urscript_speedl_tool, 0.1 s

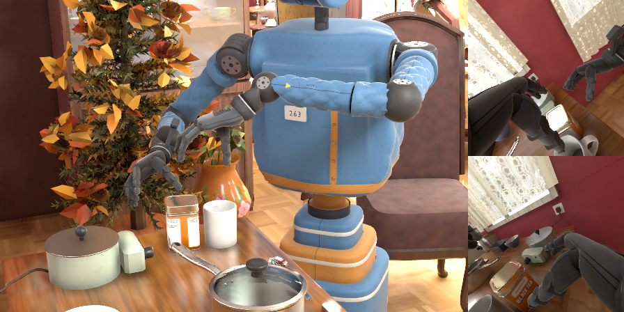R -210 609 1657, 40 44 -80, -89 0 -45, 95, tips 17 -9 123, 29 103 125, 6 102 125, -18 102 121. L -87 506 1590, -26 97 -3, 95 26 16, 96, tips 17 11 123, 29 -103 124, 6 -104 124, -18 -104 121. Camera 1458, -1 30 95, 100 3 0

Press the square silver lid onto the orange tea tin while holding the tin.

speedl(in_tool([0.000, 0.000, 0.000, 0.00, 0.00, 0.00]), a=5) # right
rq_move(2) # right
set_thumb([0.000, 0.000, 0.000]) # right
set_index([0.000, 0.000, 0.000]) # right
set_middle([0.000, 0.000, 0.000]) # right
set_ring([0.000, 0.000, 0.000]) # right
speedl(in_tool([0.000, 0.000, 0.000, 0.04, -0.02, -0.01]), a=5) # left
rq_move(0) # left
set_thumb([0.000, 0.000, 0.000]) # left
set_index([0.000, 0.000, 0.000]) # left
set_middle([0.000, 0.000, 0.000]) # left
set_ring([0.000, 0.000, 0.000]) # left
